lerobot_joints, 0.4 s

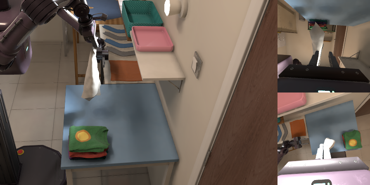R joints 142 17 -111 112 -60 26 15, 446 13 479, 31 13 -94, -9 -98 -16, 2. L joints 58 60 -99 70 -4 77 45, 477 226 214, -2 -99 -10, 100 -2 1, 34. Torso joints 828. Base. Camera 406 -1225 1203, 17 76 -63, 99 -15 9
{"right_j1.pos": 142.4, "right_j2.pos": 17.4, "right_j3.pos": -110.9, "right_j4.pos": 112.0, "right_j5.pos": -60.4, "right_j6.pos": 25.6, "right_j7.pos": 15.1, "right_grip.pos": 2, "left_j1.pos": 57.5, "left_j2.pos": 59.8, "left_j3.pos": -98.9, "left_j4.pos": 70.3, "left_j5.pos": -3.7, "left_j6.pos": 76.9, "left_j7.pos": 45.2, "left_grip.pos": 31, "t1.pos": 828.4, "forward.pos": 0.0, "left.pos": 0.0, "turn_left.pos": 0.0}

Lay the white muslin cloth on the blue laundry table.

{"right_j1.pos": 142.5, "right_j2.pos": 17.5, "right_j3.pos": -110.9, "right_j4.pos": 112.0, "right_j5.pos": -60.4, "right_j6.pos": 25.6, "right_j7.pos": 15.0, "right_grip.pos": 3, "left_j1.pos": 60.3, "left_j2.pos": 56.1, "left_j3.pos": -100.1, "left_j4.pos": 71.4, "left_j5.pos": -3.7, "left_j6.pos": 75.2, "left_j7.pos": 42.9, "left_grip.pos": 25, "t1.pos": 828.4, "forward.pos": 0.0, "left.pos": 0.0, "turn_left.pos": 0.0}
